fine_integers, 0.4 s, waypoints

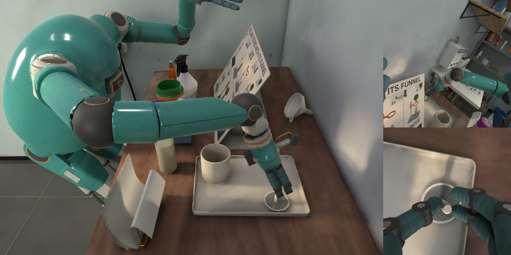R 685 -373 59, 40 -10 -91, 23 -95 20, 9, tips 0 -14 145, 12 13 146, -12 12 147. L 518 64 413, 51 -86 4, -78 -44 45, 126, tips 0 75 145, 12 -74 147, -12 -74 147. Camera 557 -866 613, -13 79 -60, 99 11 -7
68487,-37300,5923,29055,3986,5802,893,0,-1378,14530,1152,1284,14639,-1151,1167,14666,51765,6358,41325,16129,-4731,12774,12610,0,7515,14544,1152,-7409,14653,-1151,-7409,14653

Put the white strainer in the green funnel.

68482,-37311,5943,29058,3982,5803,0,0,-978,14430,1151,984,14539,-1151,752,14471,51790,6362,41298,16131,-4730,12774,12610,0,7516,14544,1152,-7410,14652,-1151,-7410,14652
